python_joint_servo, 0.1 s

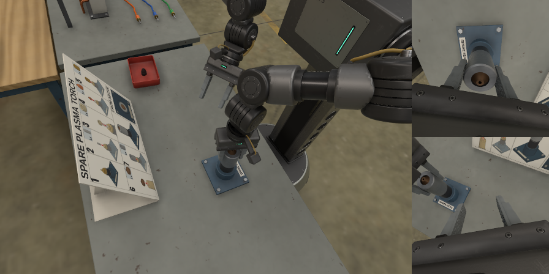R joints 105 13 -99 120 -69 -28 -13, 529 -8 1035, 55 30 -78, 48 -88 0, 58. L joints 114 14 -128 95 -57 21 -124, 556 161 971, 0 0 -100, 93 -38 0, 51. Torso joints 737. Camera 849 409 1629, -33 -43 -84, -86 50 8
right.servo_j([1.840, 0.222, -1.736, 2.098, -1.204, -0.495, -0.226])
right.gripper.move(0.058)
left.servo_j([1.994, 0.252, -2.227, 1.652, -1.001, 0.365, -2.158])
left.gripper.move(0.051)
torso.move(0.737)

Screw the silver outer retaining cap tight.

right.servo_j([1.838, 0.222, -1.737, 2.097, -1.204, -0.497, -0.227])
left.servo_j([1.996, 0.251, -2.232, 1.649, -0.996, 0.367, -2.648])
left.gripper.move(0.041)
